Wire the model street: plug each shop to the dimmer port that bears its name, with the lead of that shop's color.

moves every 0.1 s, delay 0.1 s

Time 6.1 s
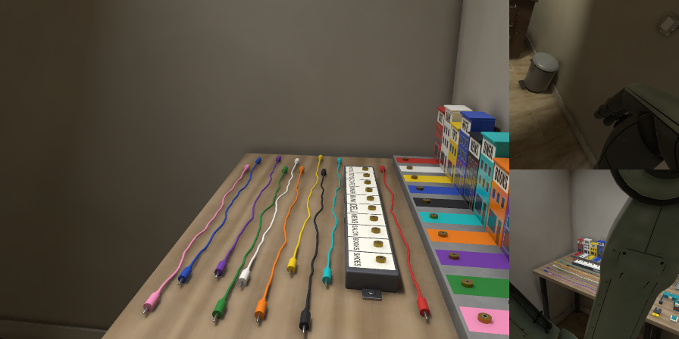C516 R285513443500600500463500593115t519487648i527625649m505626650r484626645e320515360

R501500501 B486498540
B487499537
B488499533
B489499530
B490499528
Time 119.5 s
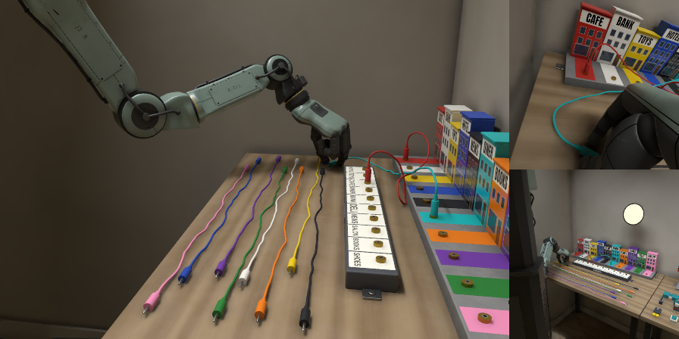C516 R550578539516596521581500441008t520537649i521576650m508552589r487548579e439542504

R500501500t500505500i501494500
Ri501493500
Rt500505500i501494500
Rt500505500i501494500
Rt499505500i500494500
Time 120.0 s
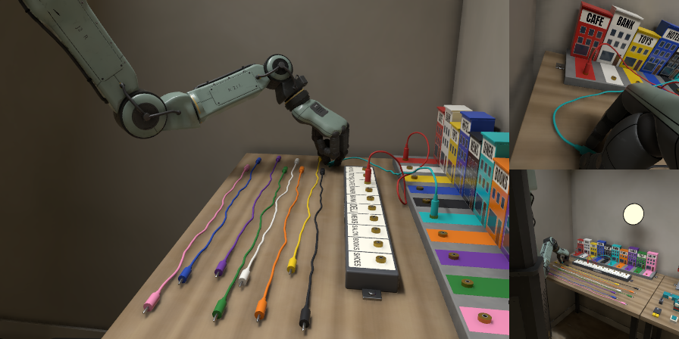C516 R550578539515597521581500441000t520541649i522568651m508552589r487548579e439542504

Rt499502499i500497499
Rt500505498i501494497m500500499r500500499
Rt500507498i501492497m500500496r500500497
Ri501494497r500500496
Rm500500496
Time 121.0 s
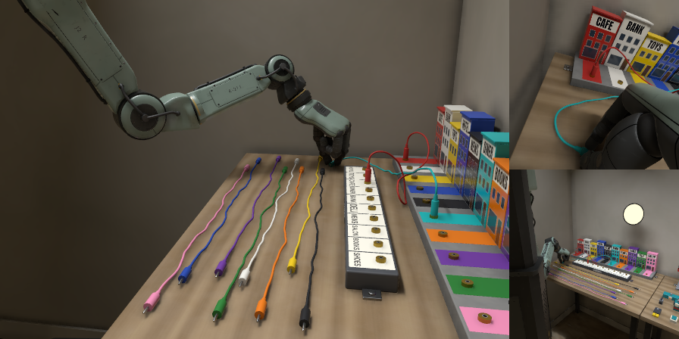C516 R551578539512597522588500452000t519542649i522566650m508552581r487548573e439543502

R507502497500474500500
R508501497501472500500r500501499
R508501497501471500500
R509501498500471500500
R508501498500472500500
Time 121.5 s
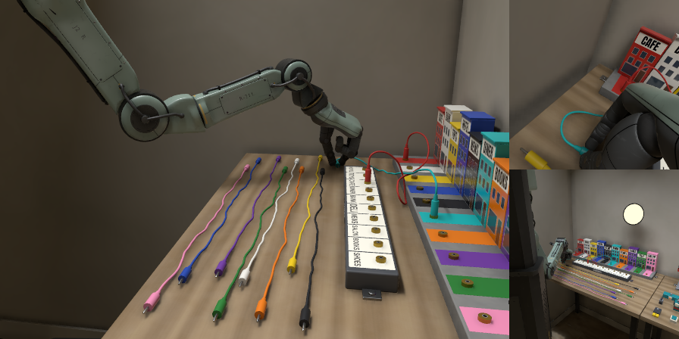C516 R554578538499597525600500502000t520542649i522566650m508553579r487550570e443542496

R508501498501472500500
R508501498501472500500
R508501498501473500500
R507501499500476500500
R505501499500480500500
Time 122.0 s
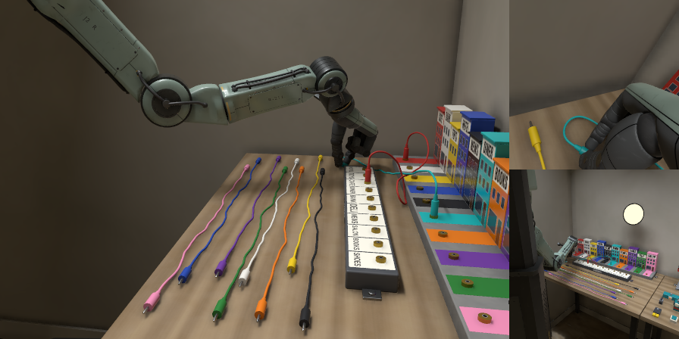C516 R558578537486597522586501551000t521542649i522566650m508553579r487550570e456534491

R504501499501485500500
R502501499501491500500
R501501499500496499500
hold
Rt498507497
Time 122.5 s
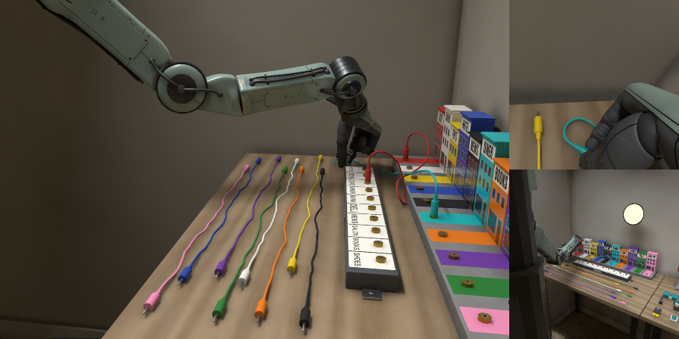C516 R559578537483597519574500567000t521542649i522566650m508553579r487550570e465527490

hold
Rt499505499i501496499
Rt500502500i500498500
Rt501500501i500501500
Rt501499500
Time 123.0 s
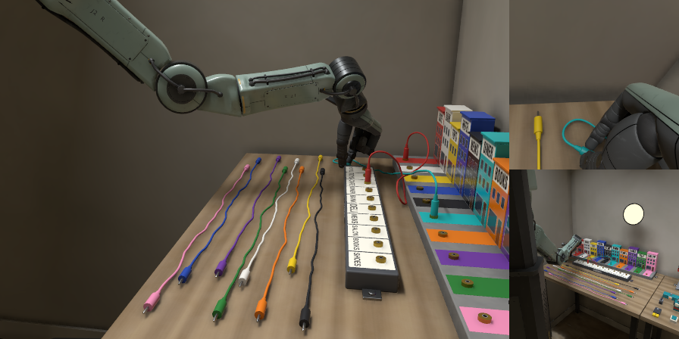C516 R559578537483597519574500567000t520542649i522566651m508553579r487550570e465527490

Rt501499500
R500501500t501498500i500501500
Rt500496500i499503500
Rt500492500i499509500m500500502r500499503
Rt499491500r500499506
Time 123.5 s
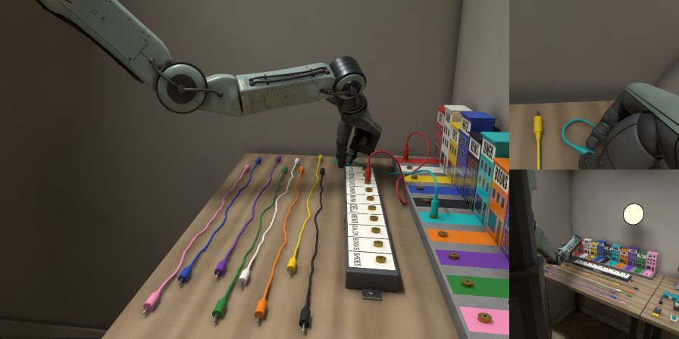C516 R559578537483597519574500567002t521540649i522569650m508553579r487550570e465527490

Rt498492500m500500502r500499506
Rm500500503r500499505
Rt498497500r500499503
Rm500500503r500500502
Rt499500500m499499506r500500502
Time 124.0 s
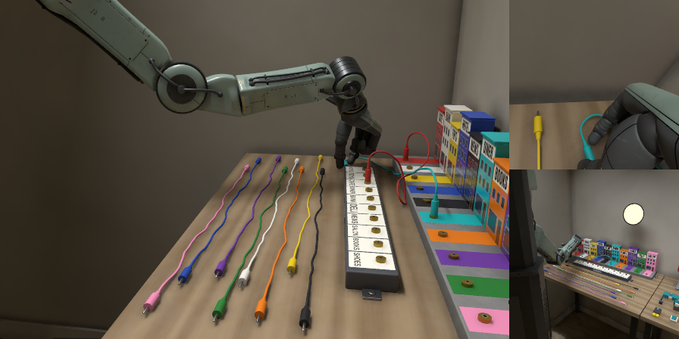C516 R559578537483597519574500567013t520532648i521576650m508553584r487548578e465527490

R500500500t500502500i500497499
R500495500t500510498i501490497m500500502r500500498
R500488500t501517496i502484495m500500496r500500496
R501481500t502520494i503482493
R500478500t500494502i499509503m500500503r500500502
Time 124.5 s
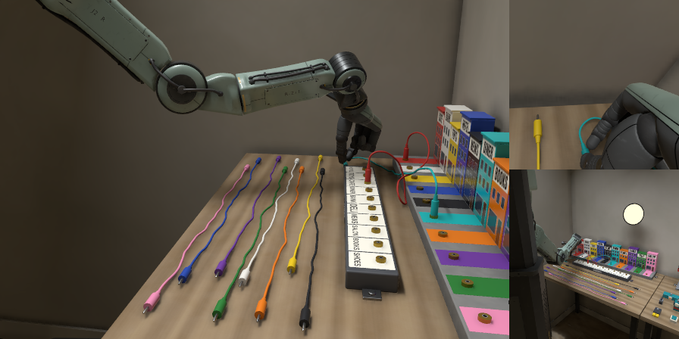C516 R559575537483597519574500567000t520544646i523563647m508552586r487548577e464527490

R500485500t499490503m500500503
Ri498513504
Rm500500501
hold
R500499500
R499493501497506500500
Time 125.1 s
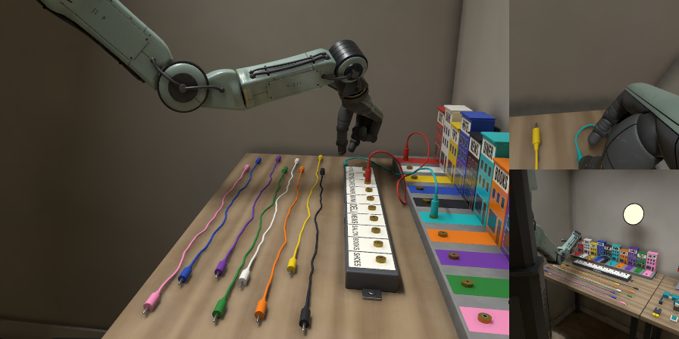C516 R559570537483597519574500567008t520537648i521576650m508552589r487548579e465526491

R499488501494512499500
R499489501492516497500
R499493502491519497500
R498497501491520497500
R499500501490520497500
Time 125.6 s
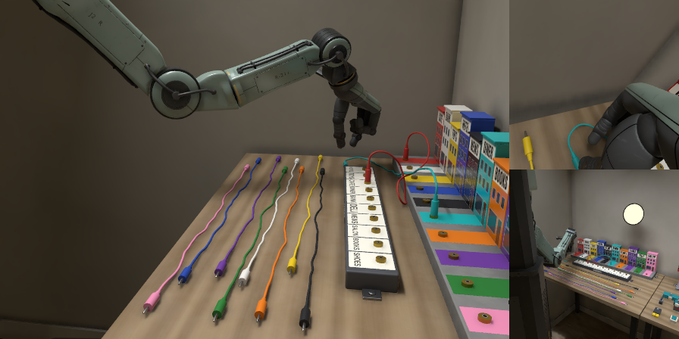C516 R559565537489599512588504547008t520536648i521576650m508552589r487548579e460531495

R499502501490520497500
R499503502490520497500
R499504502490521497500
R499505501490520497500
R499509501491517497500
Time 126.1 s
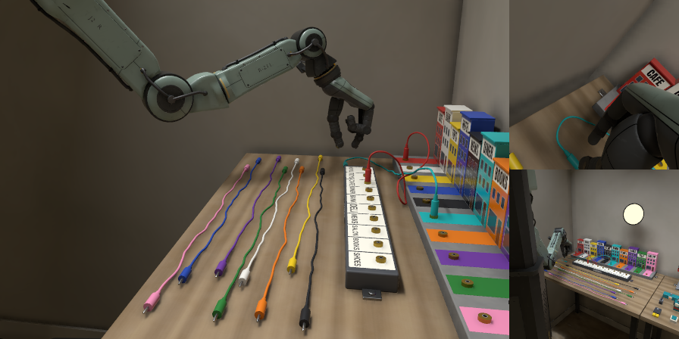C516 R559566536496600496600504508008t520536648i521576650m508552589r487548579e454533503

R499512502492514497500
R500508501495508498500
R500503500
hold
hold
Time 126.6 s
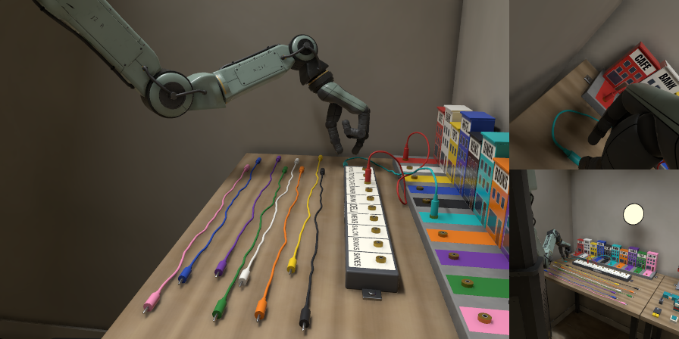C516 R559570536498599486599500487008t520536648i521576650m508552589r487548579e453532508

R499511500500499501500
R498522500500498501500
R498522499
R499515499
R500507500
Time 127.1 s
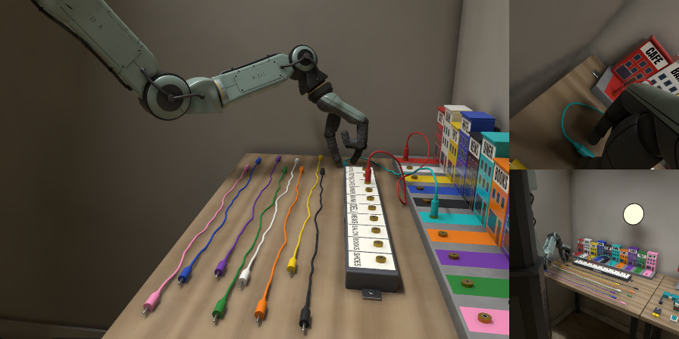C516 R558577536497599486599501489008t520536648i521576650m508552589r487548579e452533508

hold
hold
R500503500t500502500i500497500
R499501500t500504500i501496500
hold
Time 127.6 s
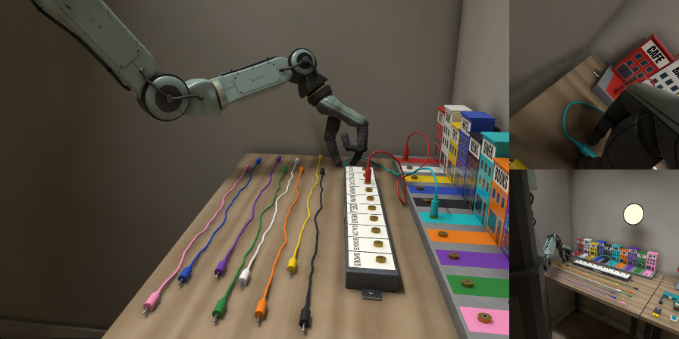C516 R558578536499599486599500489007t520537648i521574650m508552589r487548579e451534507

Rt500504500i501495500
Rt500503500i501495500
Rt500503501i501494500
Rt500503501i501493500
Rt500504500i501493499
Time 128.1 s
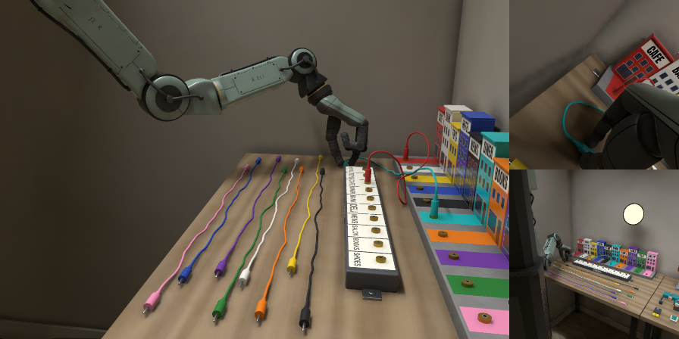C516 R558578536498599486599500489000t520542649i522570651m508552589r487548579e452534507

Rt500502499i500496498
Rt500506498i501493497m500500498r500500498
R500502500500498501500t500507497i501492497m500500496r500500496
R501502499500494500500
R503501498500488500500t501507498m500500496r500500496
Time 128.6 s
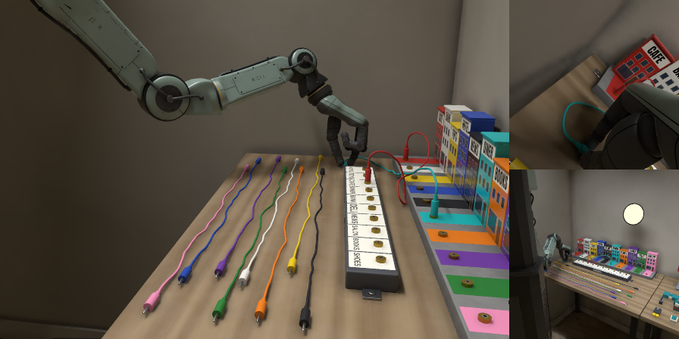C516 R558578536498599486600500490000t519543649i522567650m508552587r487548577e452534507

R505501497500482501500m500500496r500500497
R507502496500478501500i501494498m500500496r500501497
R508502495501476500500
R508501494501475500500m500501497r500501498
R508501494501474500500
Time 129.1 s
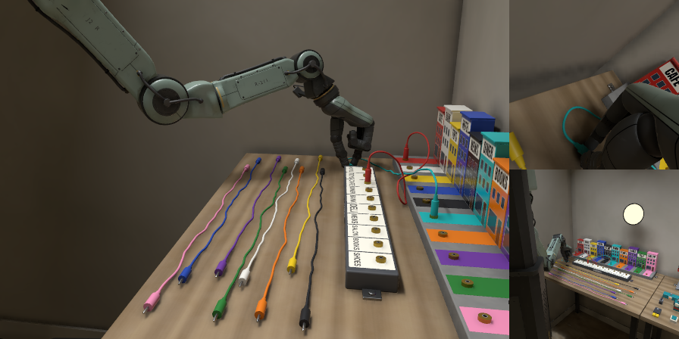C516 R561578535503599486597501525000t520543649i522566650m508552582r487549572e452535502

R508502495501474500500
R508502495501474500500
R508502495501475500500
R508502495501478500500
R506501495500482500500
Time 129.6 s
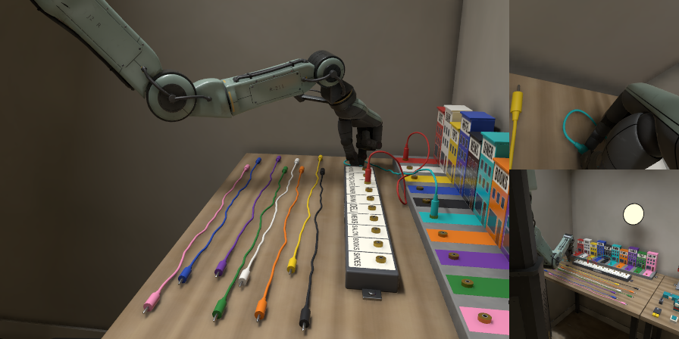C516 R566578532509599490574500568000t520543649i522566650m508553579r487550571e459531495

R504502497500487500500
R502502498500492500500
hold
hold
hold
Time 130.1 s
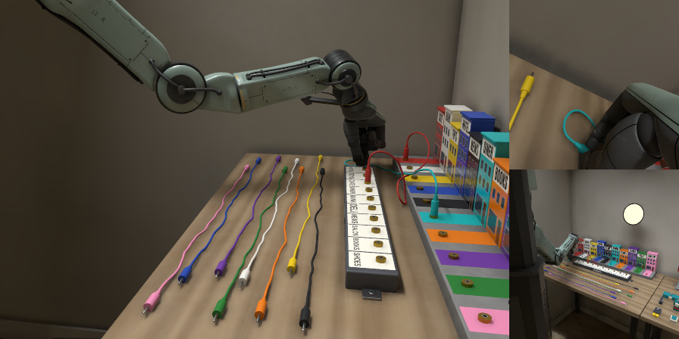C516 R568578531511599492558500582000t520543649i522567650m508553579r487550571e464527493

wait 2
Rt500504499i500496499
Rt500501500i500499500
Rt500499500i500501500
hold
R501502500t500499500i500501500
Rt500499500i500502500
Rt500496500i499505500
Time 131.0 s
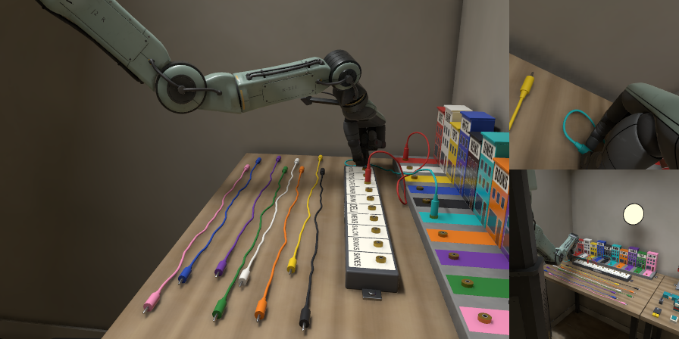C516 R568578531511599492558500582000t520542649i522567650m508553579r487550571e464527493

Rt500493500i498511500m500499504r500499504
Rt500492500i498512500m500498505r500499506
Ri498511500m500500503r500499506
Rt500495499i499507500m500500503r500500504
Rt500499500i499506501m500500506r500500503
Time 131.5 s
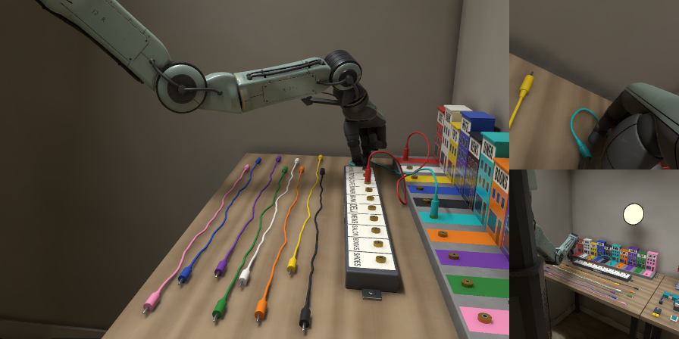C516 R568578531511599492558500582011t519534649i521577649m508552584r487548577e464527493

Rt500502500i500499501
Rt500504501
Rt500503500i500496500
Rt501510498i502490498m500501499r500500499
Rt502521493i504479493m500500496r500500496
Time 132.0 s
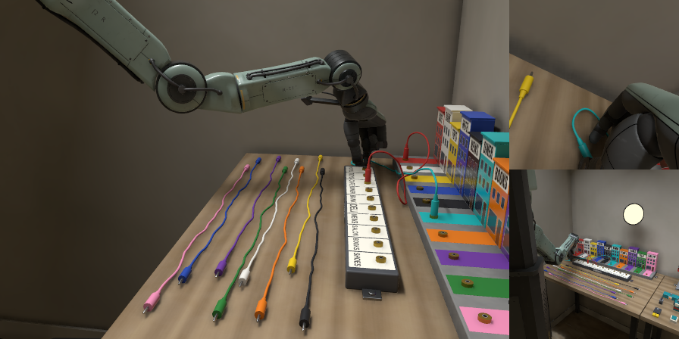C516 R568578531511599492558500582011t519536649i520579650m508552590r487548579e464527493

Rt502524492i504477492
R500498500t499492502i498507502m500500502r500500502
R499493500t499487504i497512504m500500503
R499491500499500499500t500486504i498513504
R500487501497501496500t500495501i499504501
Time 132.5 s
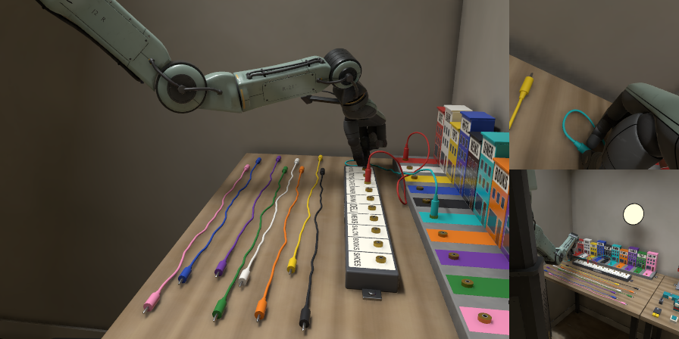C516 R568577531511599492558500582002t519541648i521573649m508552589r487548579e464527493

R498489502493503492500
R496494504489506486500i500499500
R496497504487507483500
R496498504486507482500
R497498503486507482500
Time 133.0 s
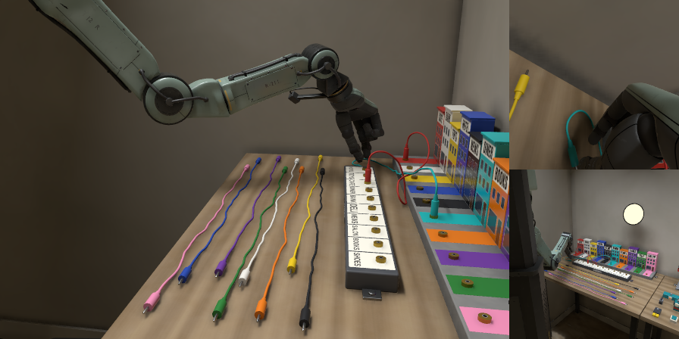C516 R567572531528593475564501577009t519536649i521576651m508552589r487549580e454534497

R497499503486507482500
R497500504486507482500
R497500504486506483500
R497501504487506484500
R496503504489505486500
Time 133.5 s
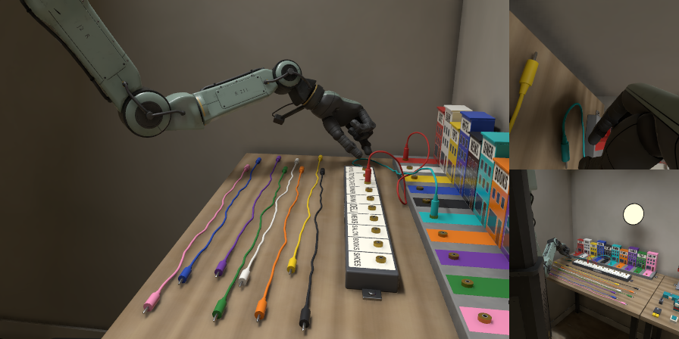C516 R567570532550569448574497568009t519536649i521576651m508552589r487549580e441542503

R495505504491504489500
R497503503495502494500
hold
hold
hold
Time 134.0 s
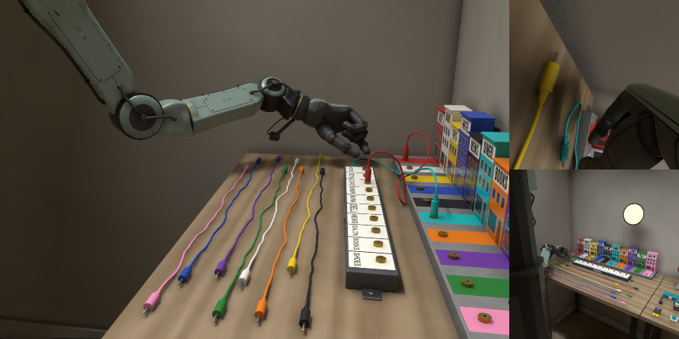C516 R566571533557553437577493564009t519536649i521576651m508552589r487549580e437543505

hold
R500507500500508500500
R500513501500517500500
R501514503500519499500
R502513502500518499500
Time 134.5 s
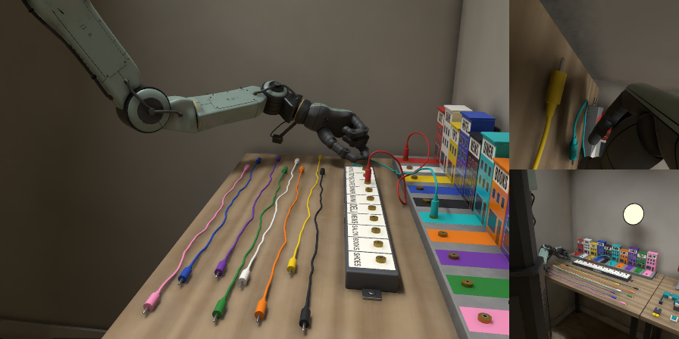C516 R565575533546553429586493550009t519536649i521576651m508552589r487549580e440540509

R501512501500512500500
R501512501500505500500
R500509500
hold
Rt504500500
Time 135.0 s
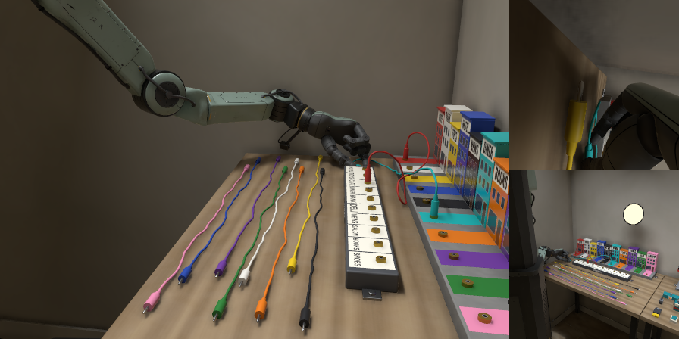C516 R565580533535553423593493537009t517536648i521576651m508552589r487549580e447533517

Ri500499499
Rt504501500i500497499
Rt503505501i501494500
Ri501495500
Rt503506500i501494500
Rt503507499i501492499
R499504500t503507499
Rt502506500i501492499
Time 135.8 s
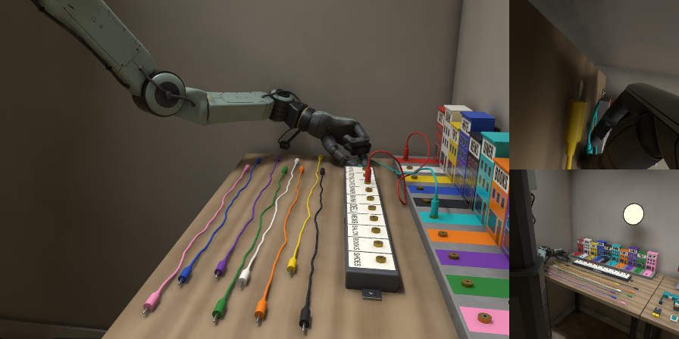C516 R565580533535553423593492537002t517541649i521572651m508552589r487549580e447533517

Rt502500500
Rt502504498i501491497r500500499
Rt503510496i503486495m500500497r500500496
R499504499t503515495i503482493m500500496
R499498499r500500496
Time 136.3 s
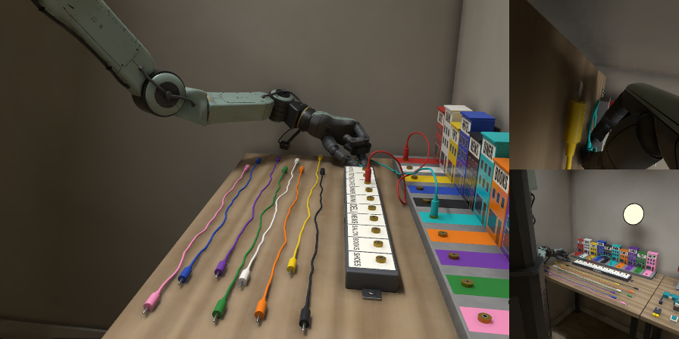C516 R565580533536552423592492537000t518544648i521570651m508552589r487549579e447533517

R499489498m500500496r500500497
R499474495505503500500t502512496i502486495m500500496r500500497
R498462490512507499500t502508498i502490497m500500496r500500497
R496460481518509498500t502509498m500500496r500501497
R494463473520511497500t502511497i502488496m500500496r500501497
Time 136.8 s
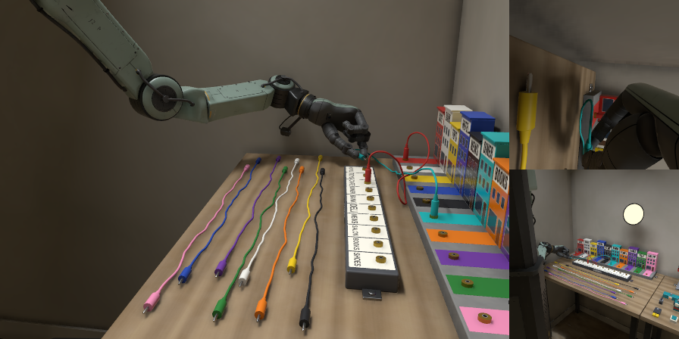C516 R565570531532559426594488532000t518544648i522569650m508552582r487549573e446535514

R492469468521512497500t503513496i502487496r500501497
R491474465521512497500t503514495i502485495m500501497r500501497
R491479463521512497500t503515495
R491483462521512498500m500501498r499501498
R490486462521512498500r499501499
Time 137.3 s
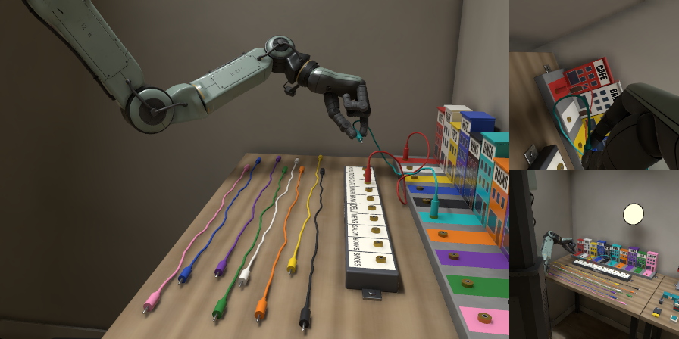C516 R559554515524583450597475504000t518544648i522568651m508553577r487550568e443540504

R490488462521513497500
R489490462521512497500
R489490462521512497500
R489492461521512498500
R489494461520512498500
